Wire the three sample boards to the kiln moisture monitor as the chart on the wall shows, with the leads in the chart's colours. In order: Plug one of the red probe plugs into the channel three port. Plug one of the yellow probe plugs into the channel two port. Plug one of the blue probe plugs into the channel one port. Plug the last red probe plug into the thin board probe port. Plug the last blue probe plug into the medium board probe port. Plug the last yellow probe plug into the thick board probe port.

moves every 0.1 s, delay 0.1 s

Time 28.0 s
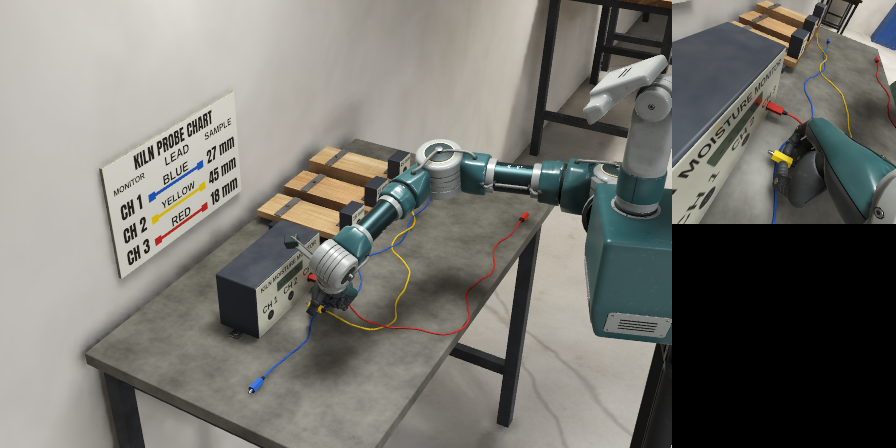C532 R485773595461592502546518587002t518535606i518560607m506546562r489543556l478542551e550706625

R488497507t500505498
R486496508500499500500
R488497507
R491498505
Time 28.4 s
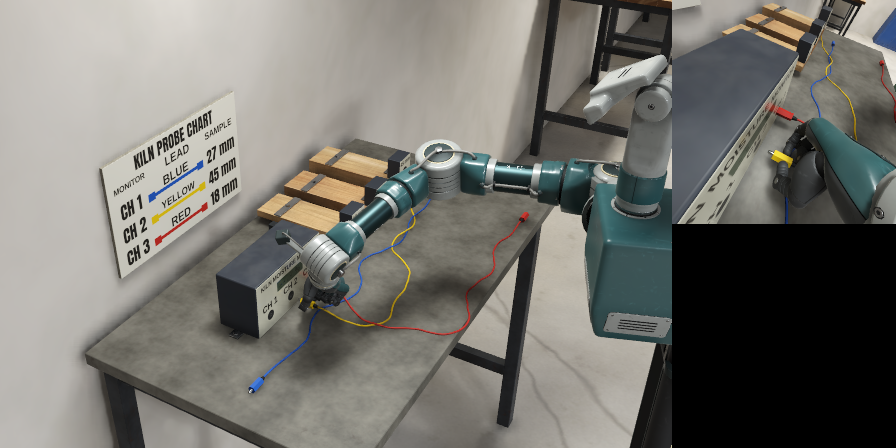C532 R480772598462592501545518587002t518535606i518560607m506546562r489543556l478542551e550706624

R493499503500500500500
R495499502
R496499502t501506497i501494497
R498499501t501510495i502491495m500499501r500499501l501499501
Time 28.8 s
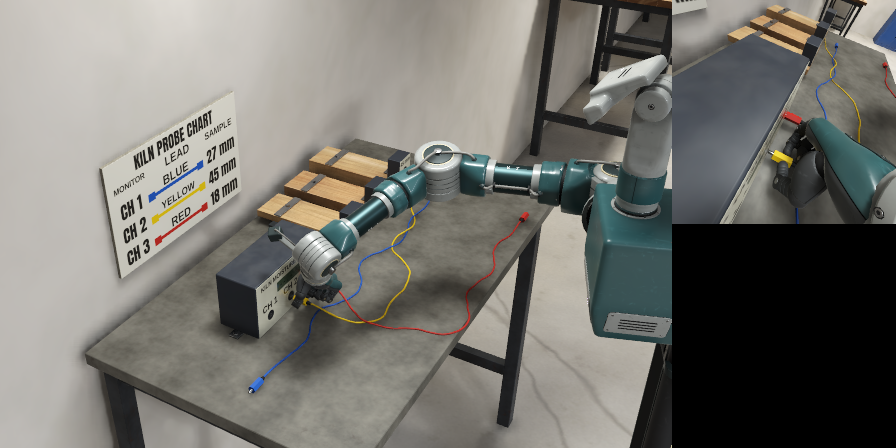C532 R477772600462592501545518587002t518535606i518560607m506546562r489543556l478542551e549706623

R498499501t501511494i502490494
R497498501t502513493i503487493l501500500
R497498501t502515491i503485491r500501499
R496498501t503518490i502482489
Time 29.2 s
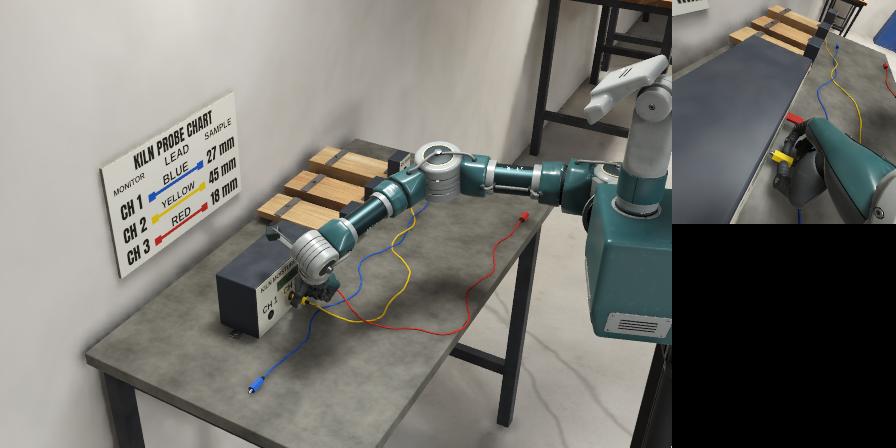C532 R476772600462593501545518587002t518536606i522560608m506545563r490542557l478542551e549706622

R495497500t504520488i501480486m500501499
R495498501t505522486i504479485
R493498502t505523485i505478484
R492498502
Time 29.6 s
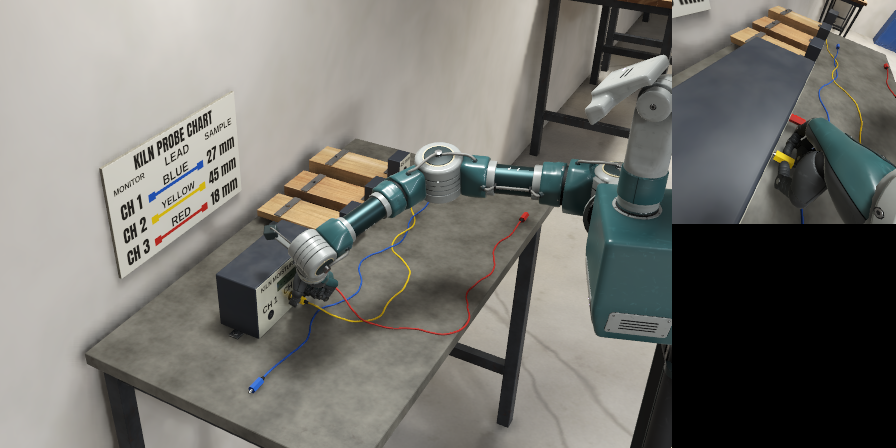C532 R475772601462593501545518587002t516536606i518560608m506546562r490543556l478542551e549706621

R492499502t506522485
R491498502
R489498503t505522485i505478485
hold
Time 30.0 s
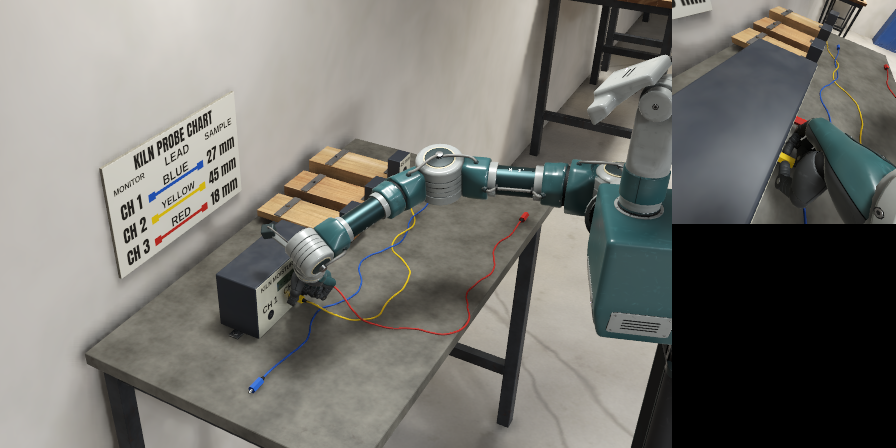C532 R474771601463593501546517587001t515537606i518561608m506546562r490543556l478542551e548706620

hold
hold
R497499501
R502499499
R504500498
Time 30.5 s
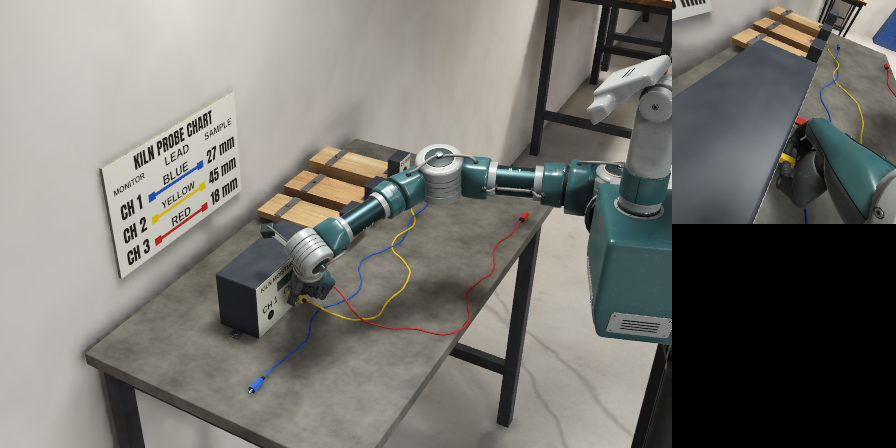C532 R474771601462592501546518587001t514537605i518561608m506546562r490543556l478542551e548706620

R505500497
hold
R504499497
hold
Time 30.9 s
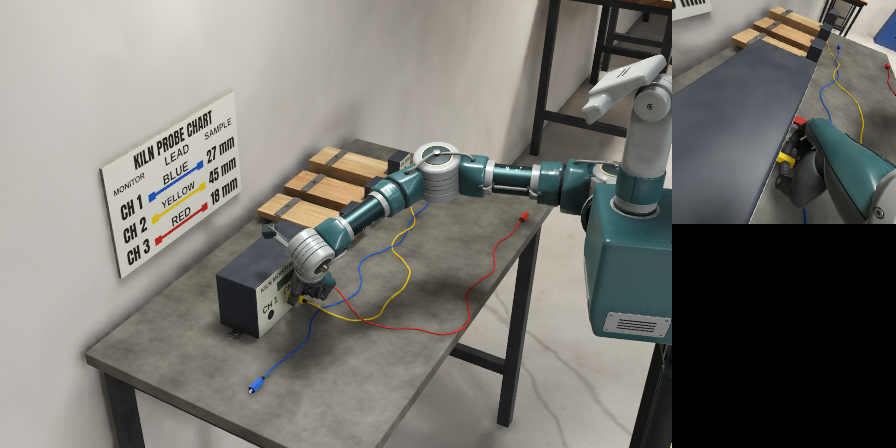C532 R474772601462592501545518587001t516537606i518560608m506546562r490543556l478542551e548706622

hold
Rt502512493i502488493
Rt499500500i500499500
Rt500499500i500501500
Rt500498500i500502500
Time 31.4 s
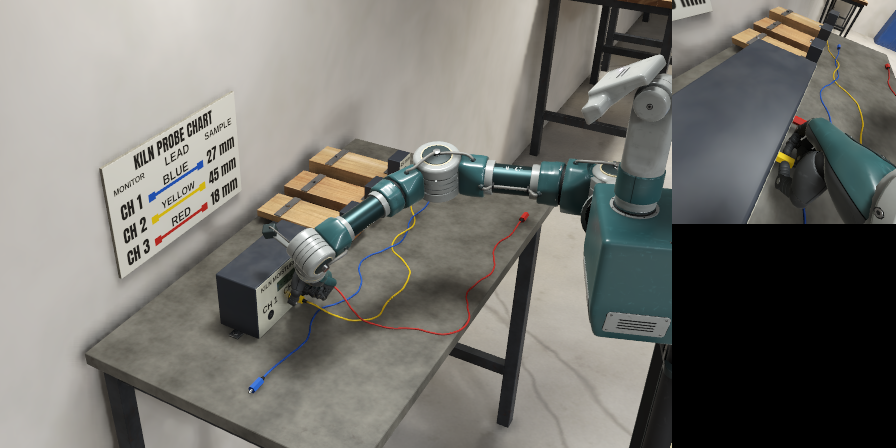C532 R475771601462592501545518587002t516536606i518560608m506546562r490543556l478542551e549705622

Rt500497501i500503500
Rt500497500i500503500
Rt500494501i499504500m500499504r500498503l500498502
Rt501495501m500499506r500499503l501497503
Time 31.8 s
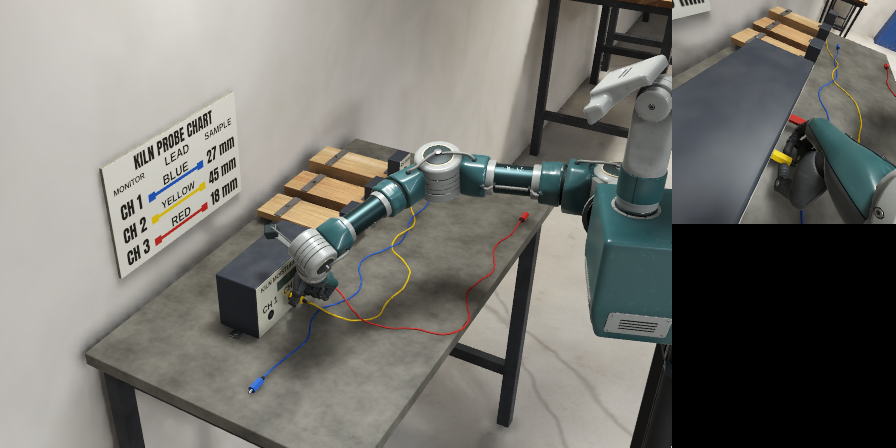C532 R475771601462592501545518587006t516534607i518563608m506546562r490543556l478542551e549706622

Rt501496500m500500506r500498506l501498505
Rt501498499i500500499m500500506r500500504
R503496499t501497499i500502499m500499505r500500502
R507489498m500499504r500500502l500500502
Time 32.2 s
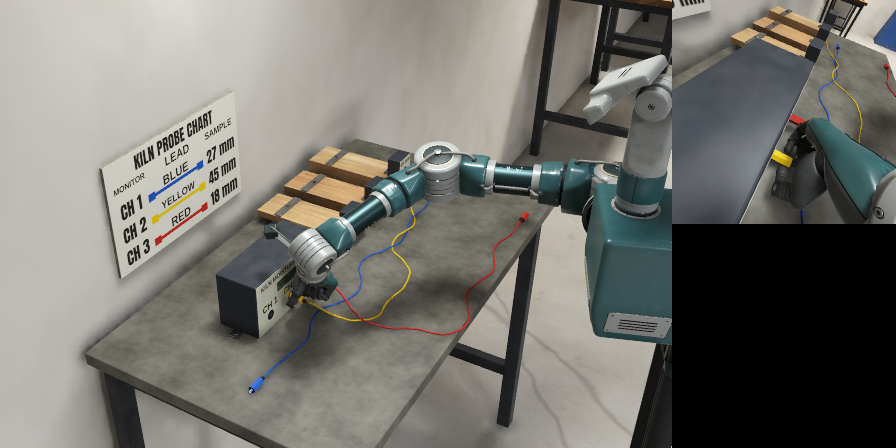C532 R475771601462592501545518587012t517528607i517566608m506545569r490541561l479539555e549706622

R513483495r500500502
R520482491r500500502l500500502
R523484484501496501500m500500501r500500502
R522483476502490503500l500500502
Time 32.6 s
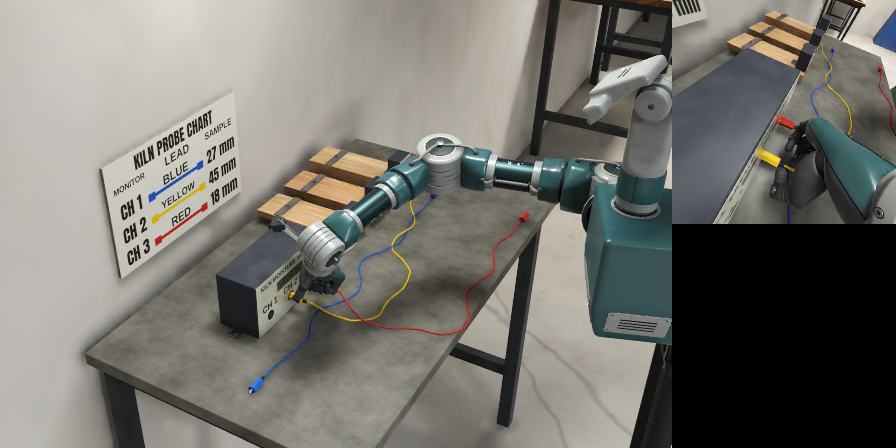C532 R480766599461592501545518587015t517526606i517568607m506544573r490541564l478539558e550702626

R512485471503483505500r500499501
R497490470504477507500r500499501
R487495471503473509500l501500500
R484496471502472510500
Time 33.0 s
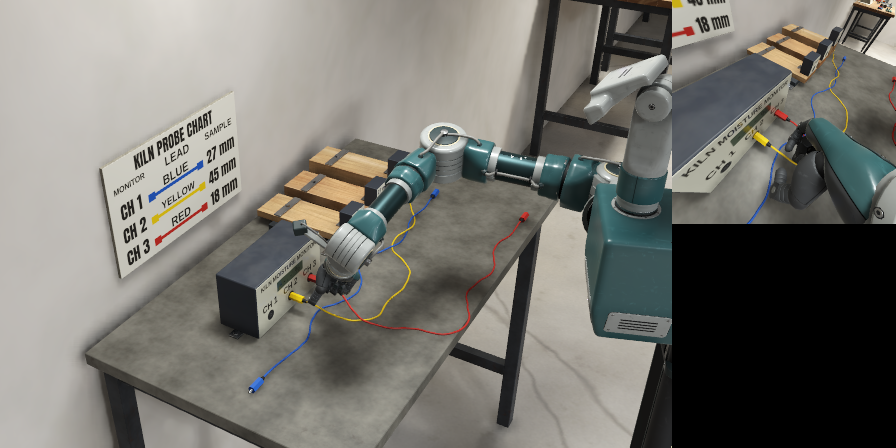C532 R485760589456590496527517595015t517526606i517568607m506544574r490541565l478539560e551698627

R483495472501471509500
R483496472501471508500
R482498472502470506500
R482501472503470503500
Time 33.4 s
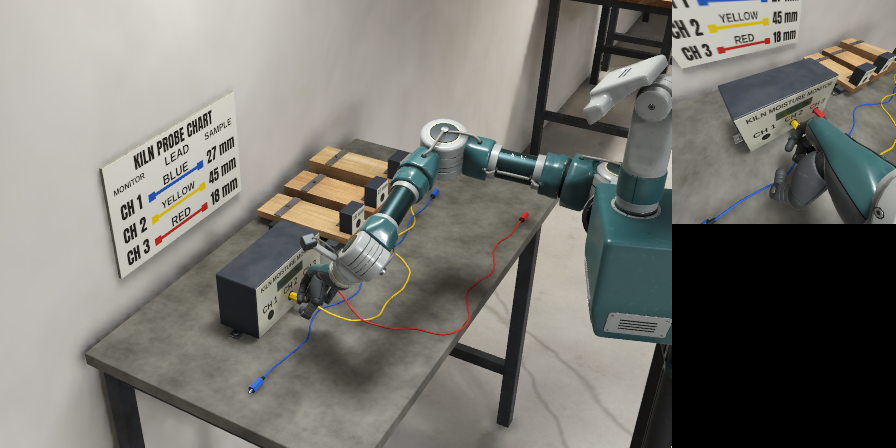C532 R477758575450583477479514597015t517526606i517568607m506544574r490540566l479539560e551696628

R481503472504470500500
R481505472506471498500
R482509473508472498500
R483514473508473499500
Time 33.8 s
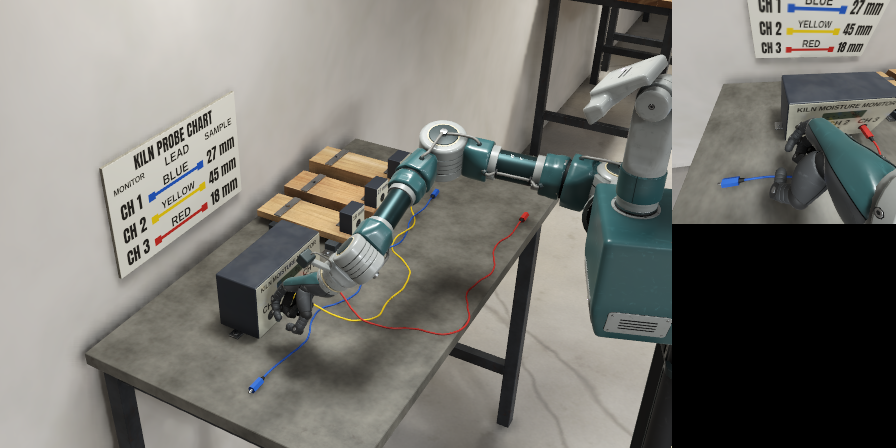C532 R469759563463585463439508579015t517526606i517568607m506544574r490540566l479539560e550696625

R485517477507476499500
R488517482506482500500
R493514488504489500500
R498507494502495500500
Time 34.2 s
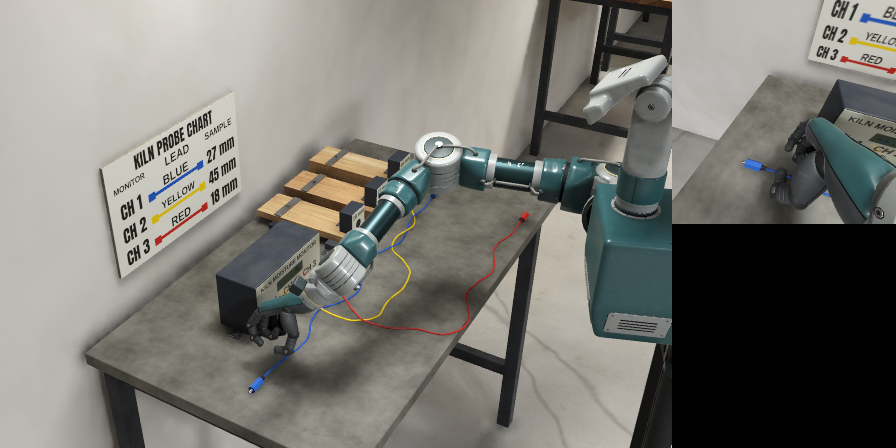C532 R463766553478590462416502554015t517526606i517568607m506544574r490540566l479539560e548700619

hold
R501500500
R501500500500500500500
hold
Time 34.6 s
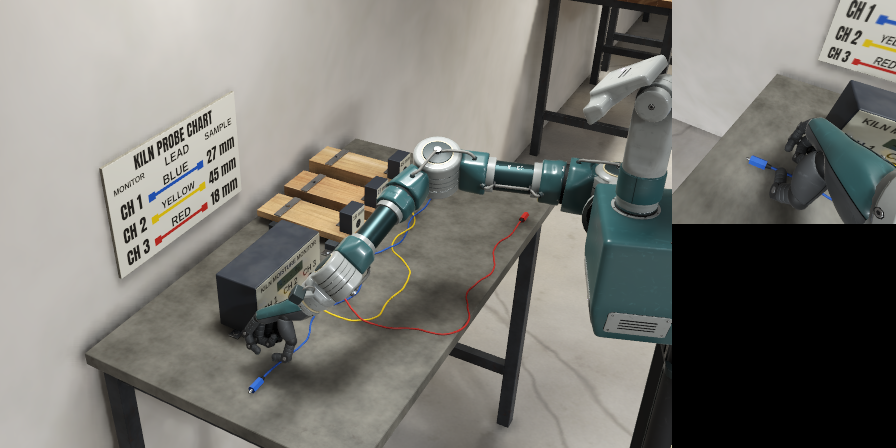C532 R462768552479591463414501550015t517526606i517568607m506544574r490540566l479539560e547701617

hold
hold
R497505492
R494510486
R493515480
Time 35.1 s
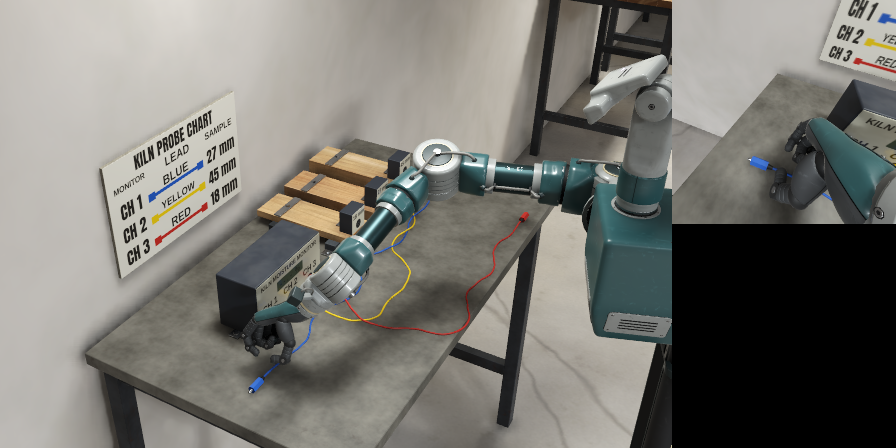C532 R461770550480591463413501550015t517526606i517568607m506544574r490540566l479539560e547702616

R492516481500499501500
R494515486
R497513492
R500512496
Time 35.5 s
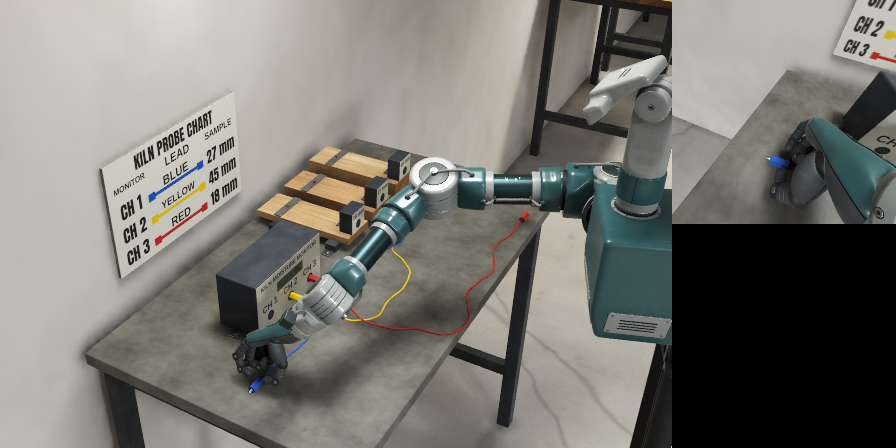C532 R458776544480590463413501549015t517526606i517568607m506544574r490540566l479539560e545707608

R501511499
R501507499
hold
hold
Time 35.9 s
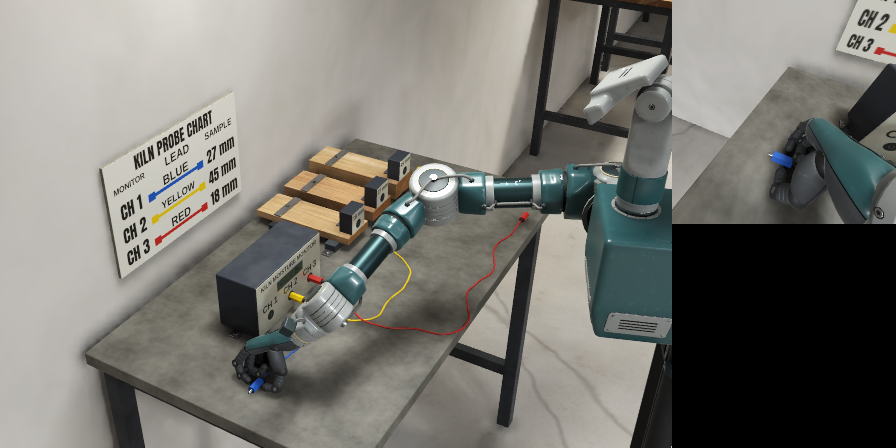C532 R458779543479590462413500549015t518526606i517568607m506544574r490540566l479539560e545710606

Rt500502501i500498501
Rt500508501i501492501
Rt500509499i500496499
Rt501513495i502489495m500500497r500500498l500500498
Rt502519490i504483490r500500497
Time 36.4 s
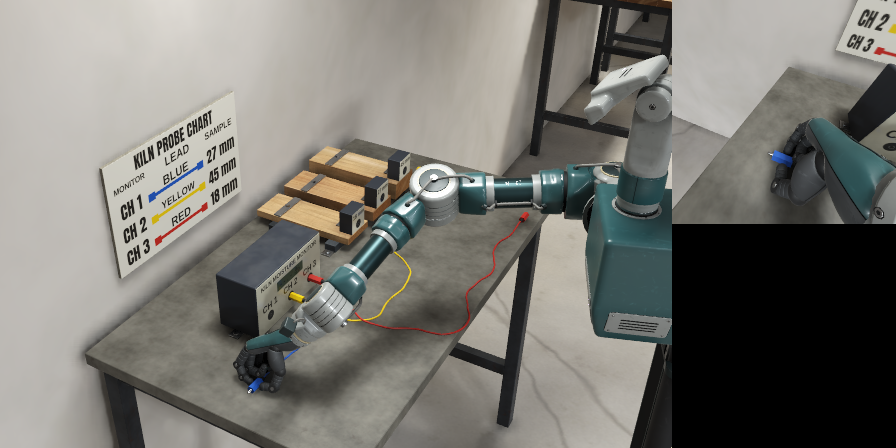C532 R458779543479590462413501549006t518533606i518563607m506544574r490540566l479539560e545710606

Rt502519489i504482489m500500497r500500497l501500497
Rt502519489i504482490m500500497r500500497
Rm500500497r500500497l501501497
Rm500500497r500500497
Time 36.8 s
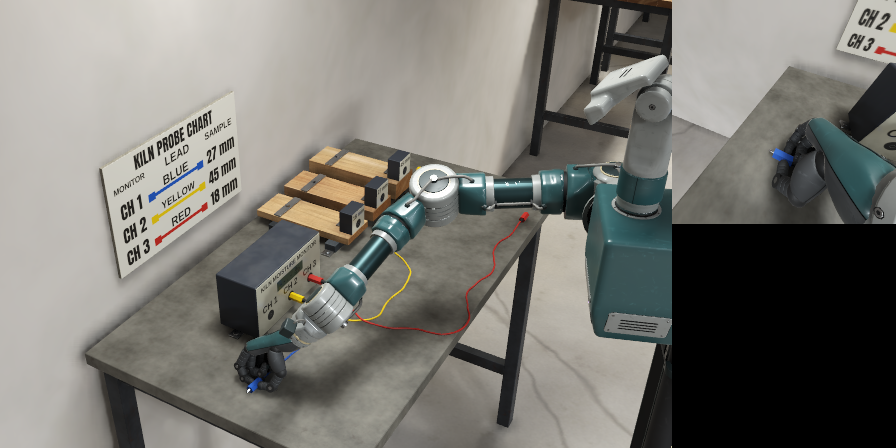C532 R458780543479590462413500549001t519536604i518561606m506544569r490540562l479539556e545710606

Rm500500497r500500497l500500498
Rt501517490i504483490m500500497r500501497l500500498
R501501500t501516491i503484491m500500497l500500498
R501496500t501515491m500500497r500501498l500501498
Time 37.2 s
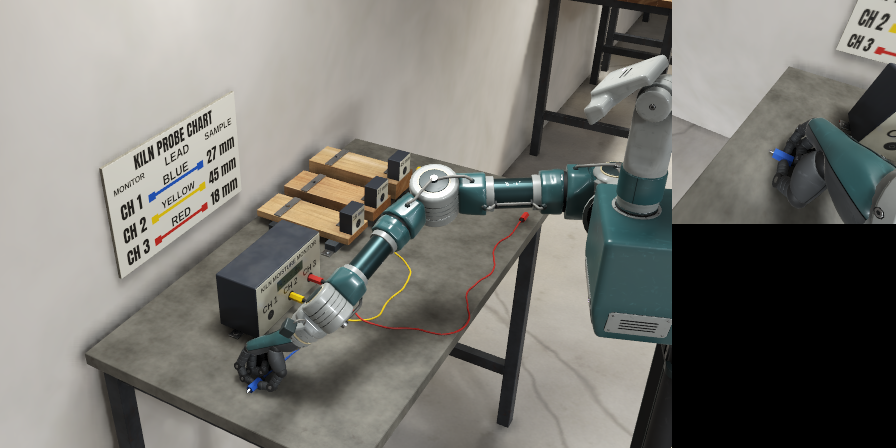C532 R458779543479590462413500549001t519537604i518561606m506544566r490541558l479540553e545710606

R501490500i503485492m500501498
R502485501500502499500t501513493i502486493r500501499l500501499
R504483502499504499500t501508495i501490495m500501498r499501498l500501499
R507486506497510499500t500504497i497494497m500501498
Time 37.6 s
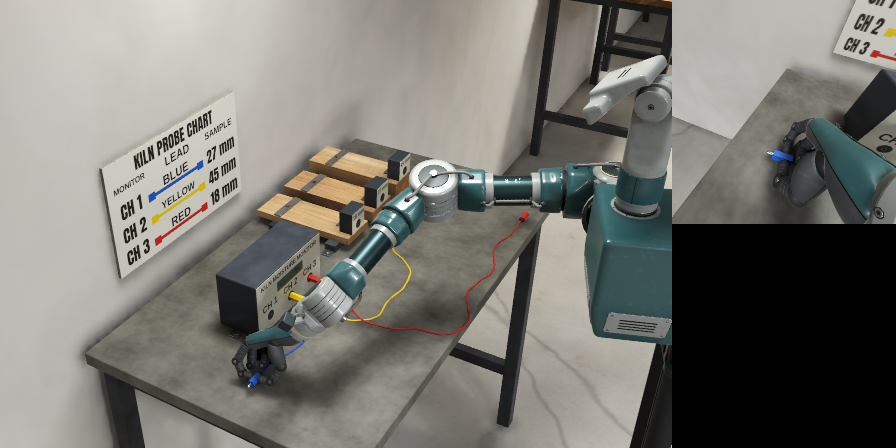C532 R458775544479590463414501551001t518536605i525560606m506545563r490542557l478541552e545708607

R510491512495516498500t502504497i494496498m500501499r500501499l500501499
R513492516492522498500i498496499
R516491518491527498500t502507497i501495498m500500501r500501500
R518492520491529498500t501508497i501494498
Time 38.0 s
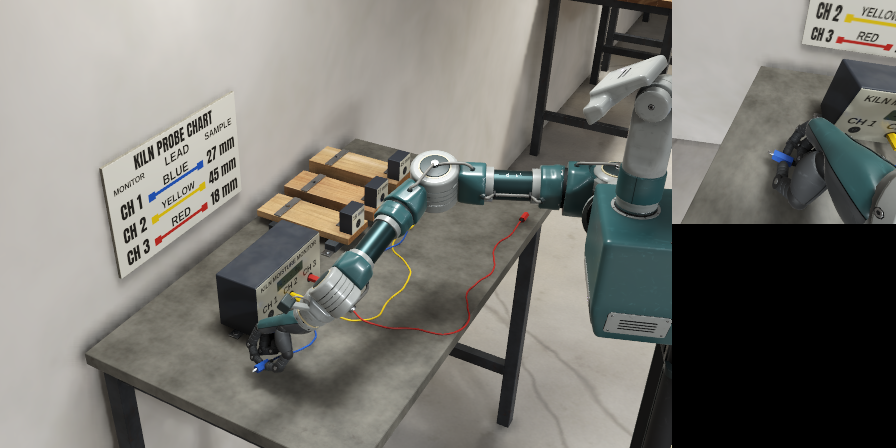C532 R462771549471587461430509571003t519535605i518560607m506546562r490543555l478542550e546705611

R518494520492529499500t501508497i502492497
R518496520493530499500t501509496i502491496
R519497519495531498500t501510495i502490495e499497498
R519500519498531497500t501511494i501489493e499499494
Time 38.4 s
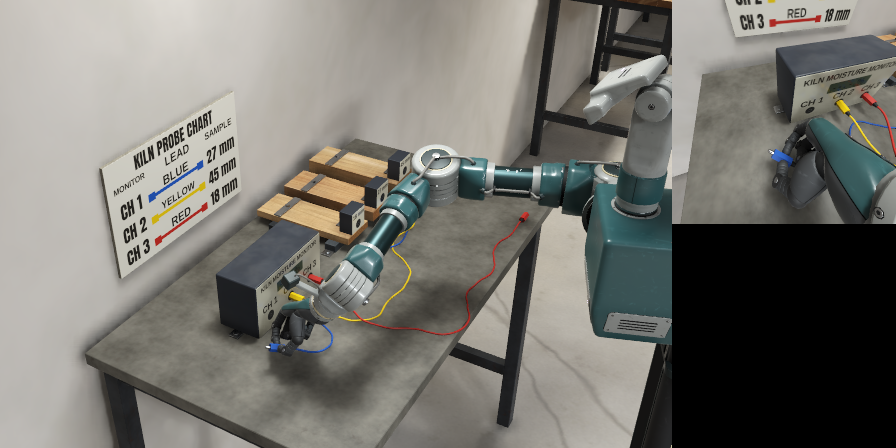C532 R469768559456583466467520592002t519536606i519560608m506546562r490543555l478542550e547704615

R518502519500531496500t501512494i501488493
R517505519501530493500
R516506519502530492500t501511494i502489494
R514507520502529491500
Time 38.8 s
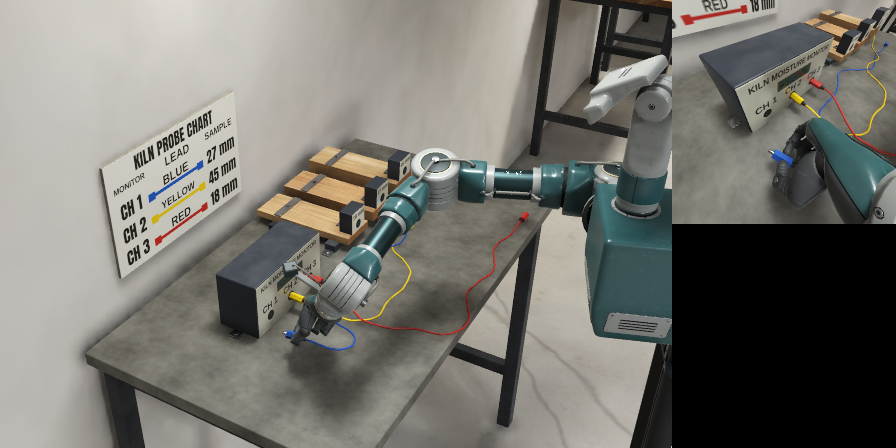C532 R475769567451586484507522597002t519536606i518560607m506546562r490543555l478542550e546704612

R509507519501526492500
R497507518500518495500t501509496i502491496
R488506515500508498500t500505498i501494498
R490503509500502499500t501504498i501495498
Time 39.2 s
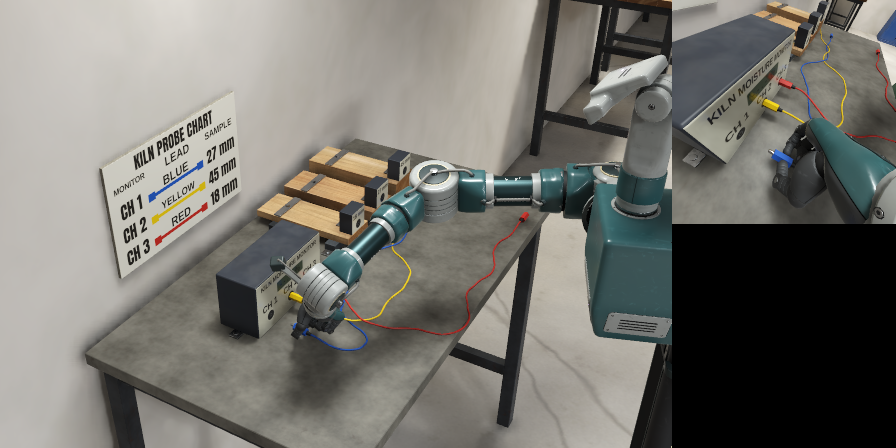C532 R477773577459591503545518588002t519536606i518560608m506546562r490543555l478542550e545708606

R496501502t500504498
hold
Ri500496498l500500501
Rm500499501r500500501
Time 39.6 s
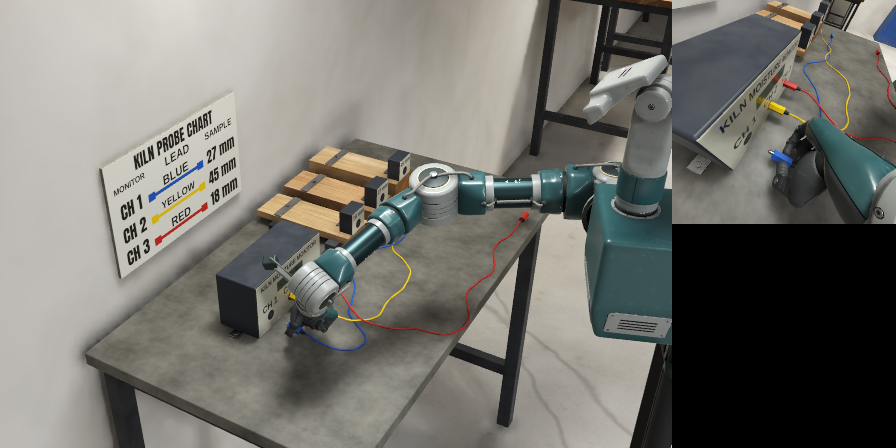C532 R475774579459591503545518587003t519535606i518560608m506546562r490543555l478542550e545709605

R501499500i501496498
hold
hold
R495497504499499499500
R489495509499497498500
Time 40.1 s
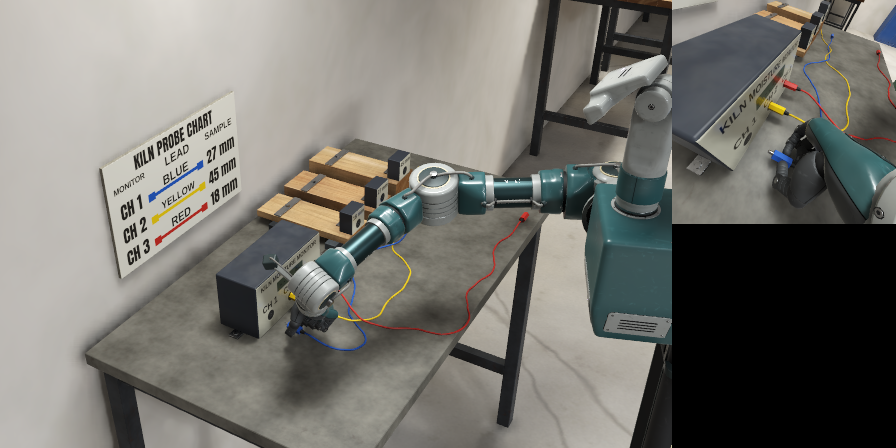C532 R475774579459591503545518588002t519535606i518560608m506545563r490543556l478542551e545709605

R488494510499497498500
R490496508499498498500
R492497505
R494499503e500507493
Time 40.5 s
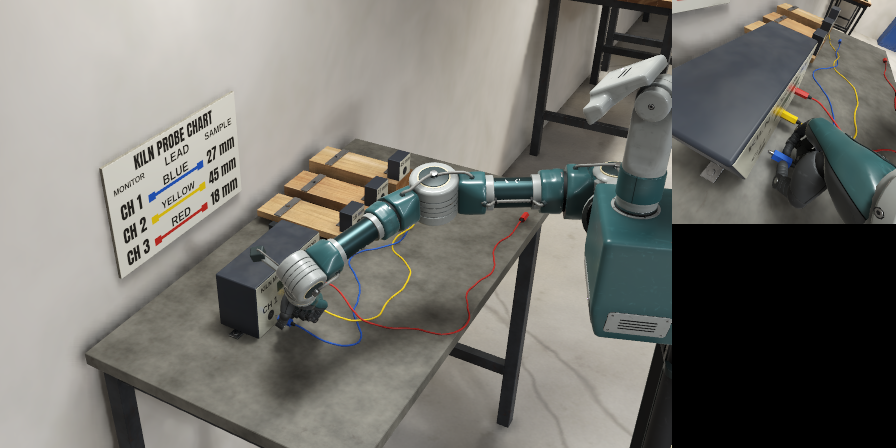C532 R470772583462593500543518589002t519535606i518560608m506545563r490543556l478542551e545708604

R495499502e501509495
R497500502t501505498i501495497m500500501r500500501l501499501
R498498501t501508496i501492495
R498497501t502511495i502490494l501500500
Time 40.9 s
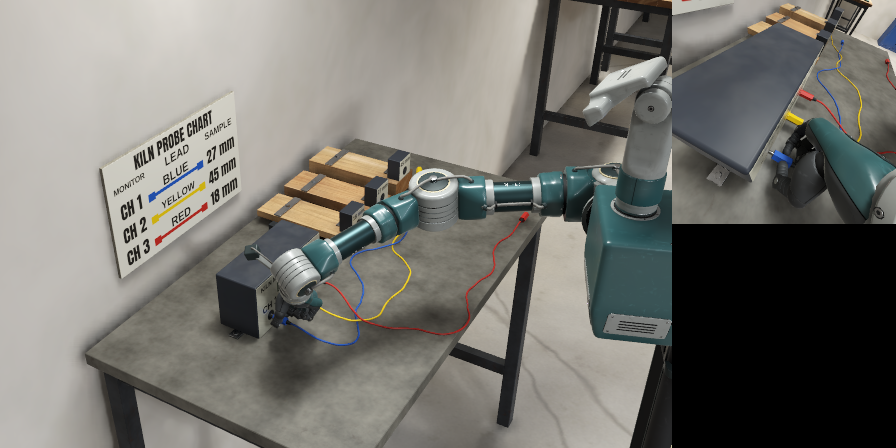C532 R468772584463593499542518589002t519535606i518560608m506545564r490543557l478541552e545710602

R498498501t502514492i503488492r500500499
R497498501t502516491i503485491m500500499
R496497501t502517489i503483488l500500499
R496497502t503519488i503480486
